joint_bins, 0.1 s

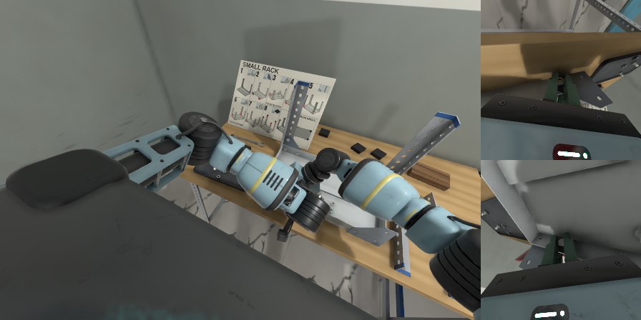R joints 84 7 -88 59 104 -64 -141, 494 66 24, -24 50 -83, -1 -86 -52, 12. L joints 91 8 -110 96 47 -98 89, 457 68 23, 44 41 -80, 1 89 46, 12. Torso joints 477. Base. Head 28 49. Camera 133 36 575, 58 31 -75, 47 -88 0

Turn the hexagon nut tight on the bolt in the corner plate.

128 128 128 128 128 128 128 0 128 138 132 137 126 139 132 51 128 128 128 128 128 128
